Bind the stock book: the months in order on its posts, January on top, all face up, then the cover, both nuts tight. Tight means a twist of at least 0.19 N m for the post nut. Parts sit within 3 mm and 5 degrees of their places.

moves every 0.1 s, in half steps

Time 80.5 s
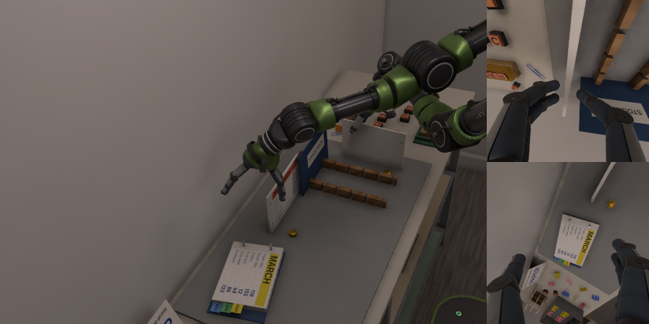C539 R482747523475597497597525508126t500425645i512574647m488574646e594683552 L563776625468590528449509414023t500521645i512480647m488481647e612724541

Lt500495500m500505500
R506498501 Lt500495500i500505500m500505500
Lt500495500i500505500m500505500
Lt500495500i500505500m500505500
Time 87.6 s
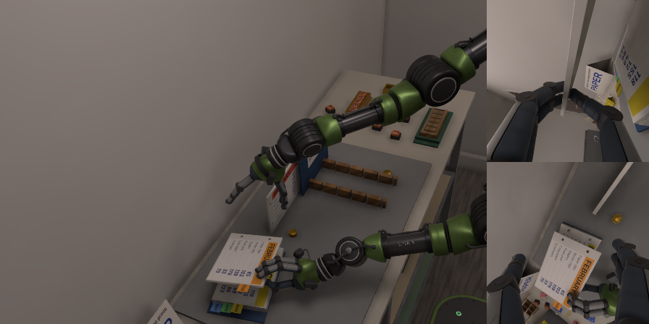C539 R483760528469595502594531516126t500425645i512574647m488574646e599694555 L484781481404477485479597487000t500509644i512493646m488490647e622746483

L503500508497500502500
L502504516495500503500
L501510526492500506500
L502514530492500506500
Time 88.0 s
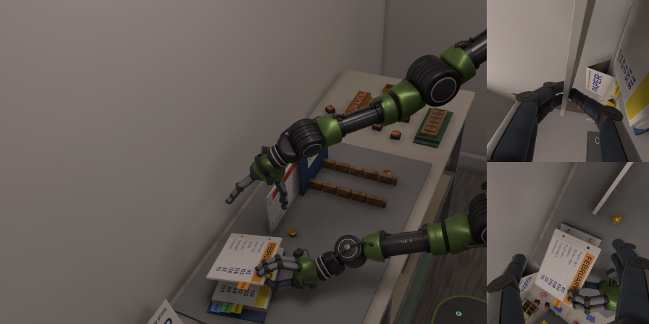C539 R483760528469595502594531516126t500425645i512574647m488574646e599694555 L484783484404475486477596483000t500509644i512493646m488490647e621746483

L503516525491502504500
L503514518492502503500
L503514508492500503500
L504512502495500503500
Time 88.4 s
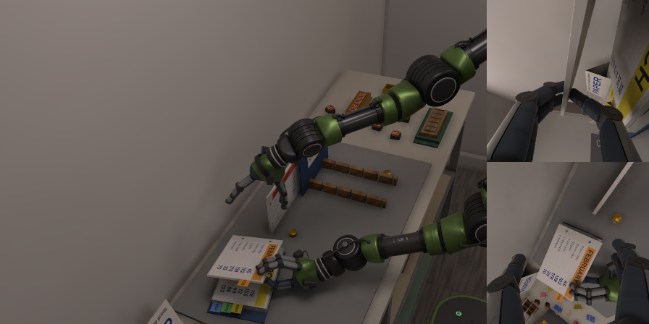C539 R483760528469595502594531516126t500425645i512574647m488574646e599694555 L484786487405472487475595478000t500509644i512493646m488490647e618746484

L504510499495500503500
L503506498
L502502496
L501500494498500501500
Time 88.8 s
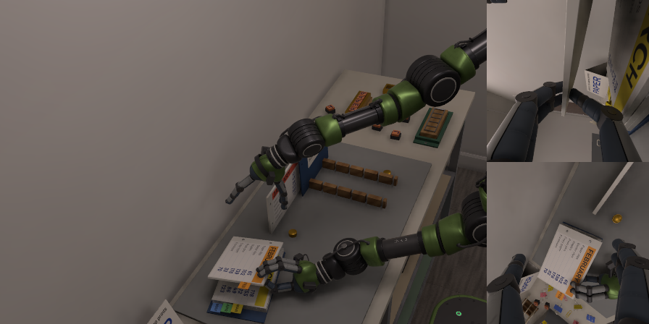C539 R483760528469595502594531516126t500425645i512574647m488574646e599694555 L484787487405471488474594477000t500509644i512492646m488491647e617745484

L501500494
L501500494497500500500
L501502494497500490500
L500506493496500481500
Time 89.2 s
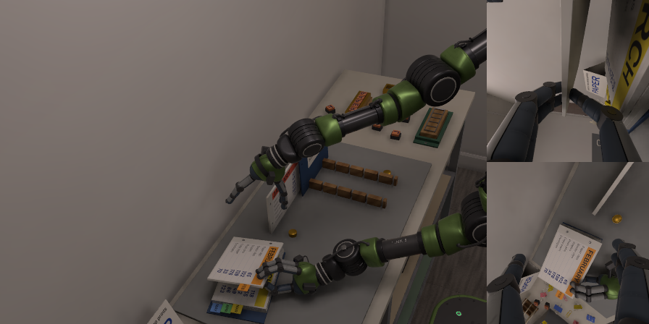C539 R483760528469595502594531516126t500425645i512574647m488574646e599694555 L483788486404474489477594475000t500509644i512492646m488491647e616745484

L500510493495500469500
L499514496493502463500
L500516497494502460500
L502516499494504460500i500518491
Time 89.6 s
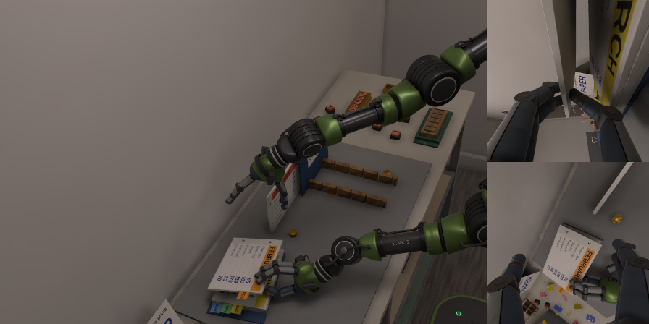C539 R483760528469595502594531516126t500425645i512574647m488574646e599694555 L483791485401495490498596472000t500509645i512490647m488493646e618746483

L503516500495504459500
L504514502494504457500
L504512502493502456500i500520490m500517491
L504506502491502457500
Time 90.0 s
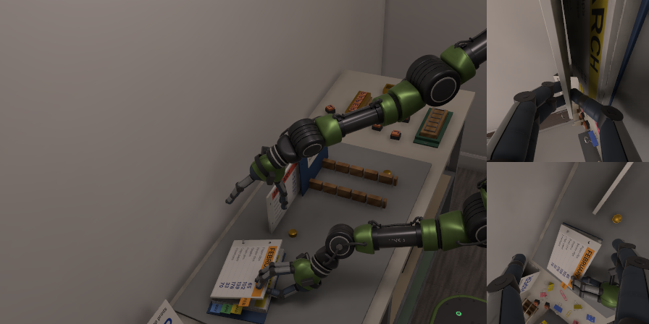C539 R483760528469595502594531516126t500425645i512574647m488574646e599694555 L483795485402520491522593469000t500510645i512490647m488495645e617745483

L502502503492504459500m500514492
L501500502492504459500
L501502502492504459500
L501502502491502457500i500522489m500511494
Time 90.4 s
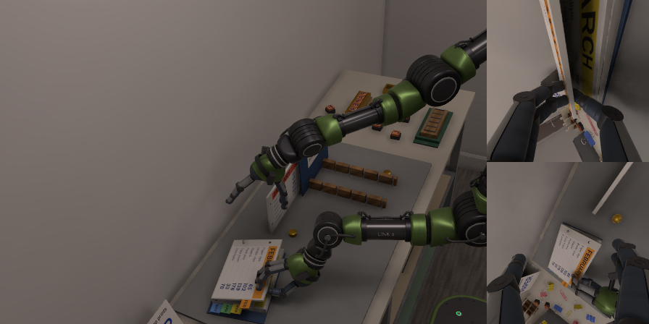C539 R483760528469595502594531516126t500425645i512574647m488574646e599694555 L483796485410543492543583465001t500511646i512489647m488496644e612745484

L501506502491502457500
L501508502492502459500t500479489i500521490m500510495
L501508502493502466500
L501508502495502472500t500477488m500508497
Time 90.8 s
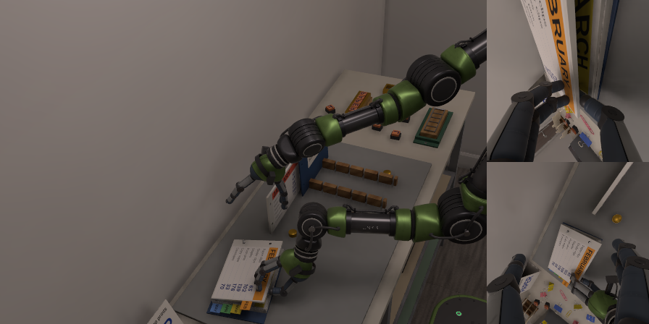C539 R483760528469595502594531516126t500425645i512574647m488574646e599694555 L483797485421561492559572463005t500513647i512486647m488496644e603743485

L503506500494502482500
Lt500474486i500522491m500512495
hold
L506508501495500493500
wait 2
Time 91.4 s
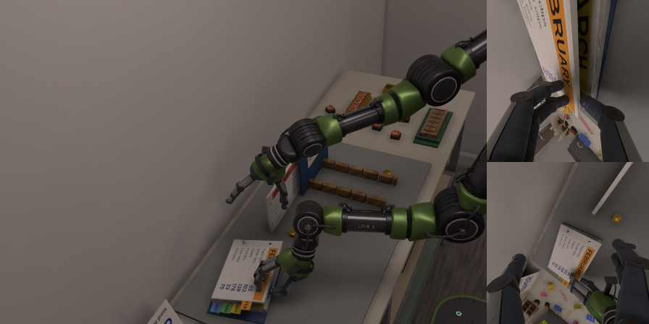C539 R483760528469595502594531516126t500425645i512574647m488574646e599694555 L483797485423563492561570462006t500514647i512485647m488496644e601742485

L501498502500500500500
hold
hold
hold
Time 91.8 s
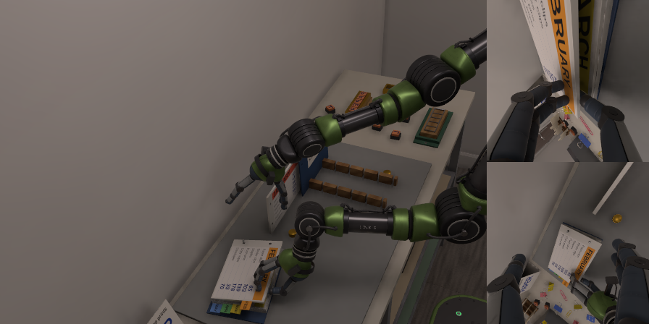C539 R483760528469595502594531516126t500425645i512574647m488574646e599694555 L483796485422562493560571463006t500514647i512486647m488496644e602742485

L503498500500500500500
hold
L503498500
hold
Lt500475487i500520492
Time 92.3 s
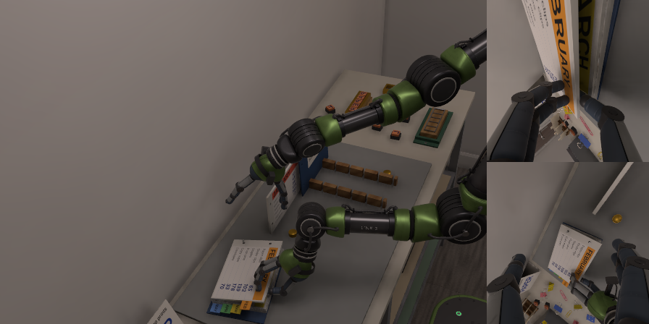C539 R483760528469595502594531516126t500425645i512574647m488574646e599694555 L483796485421561493559572464005t500514647i512487647m488496644e603743485

L503500500495500493500t500488495i500510497m500506498
L504504502492502489500t500501500i500499500m500499500
L504506502491502487500t500502500i500498500m500498500
Lt500502500i500497500m500497500
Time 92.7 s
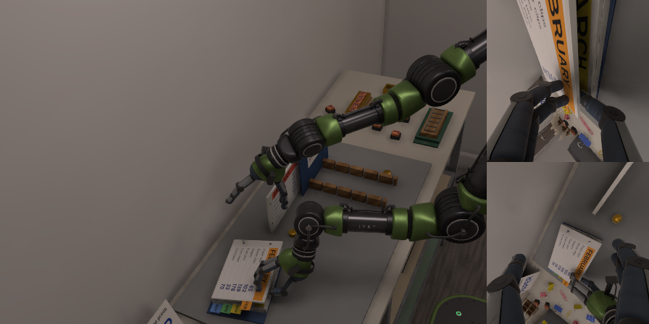C539 R483760528469595502594531516126t500425645i512574647m488574646e599694555 L483797485423564492561569462010t500516648i512484648m488495644e601742486

Lt500503499i500497499m500496500
Lt500507498i500493499m500489501
Lt500508498i500493499m500488502
L503498500499500498500i500495500m500490502
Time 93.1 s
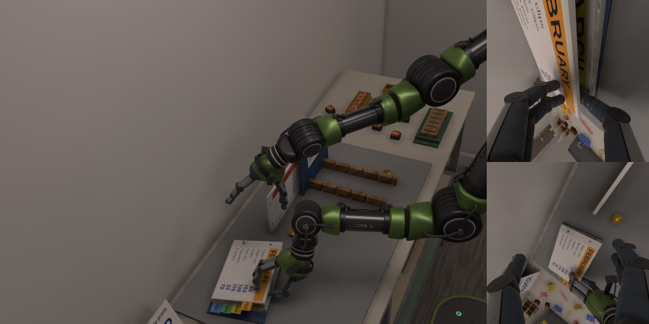C539 R483760528469595502594531516126t500425645i512574647m488574646e599694555 L483797485425565491563567461020t500519645i512478647m488486645e600742486

Li500501500m500494502
hold
L502498499t500505501
L502496499m500499500
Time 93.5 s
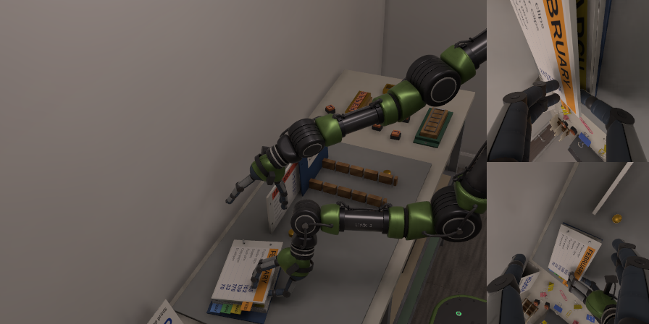C539 R483760528469595502594531516126t500425645i512574647m488574646e599694555 L483797485425566491563567460024t500521644i512479647m488481647e599742486

hold
L504494499
L510494500t500504502m500499500
L518494502t500503502
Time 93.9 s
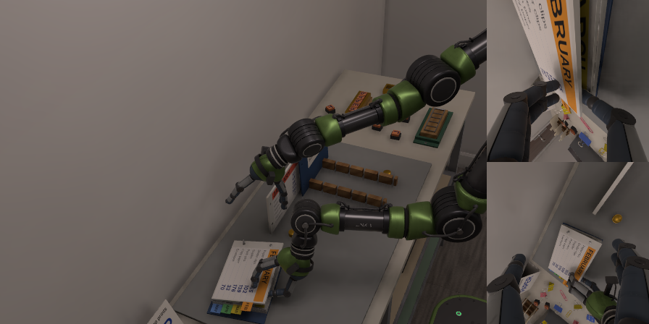C539 R483760528469595502594531516126t500425645i512574647m488574646e599694555 L483797485425566491563567460027t500524645i512479647m488480647e600742486

L528496505
L536498506t500501501
L543492506t500500501
L543482506t500499500
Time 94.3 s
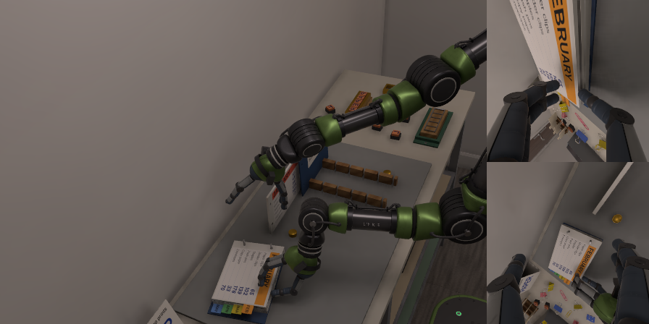C539 R483760528469595502594531516126t500425645i512574647m488574646e599694555 L489796486425566491563566460028t500525647i512479647m488480647e605743485

L541468505t500498499
L535460504t500497499
L522464504
L514478502
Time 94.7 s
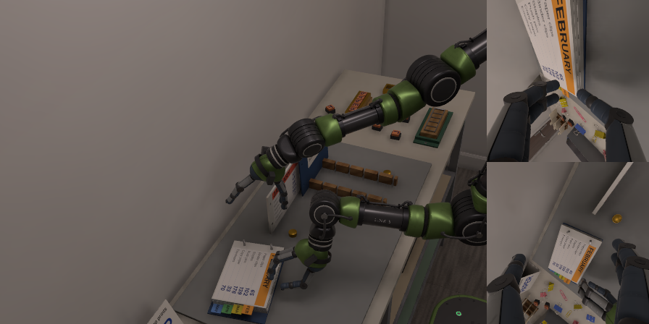C539 R483760528469595502594531516126t500425645i512574647m488574646e599694555 L495791486425566491563567460026t500522646i512479647m488480647e611745485

L506490501
hold
hold
R504488495501498502500 L507500510500508497500t500501500m500499500
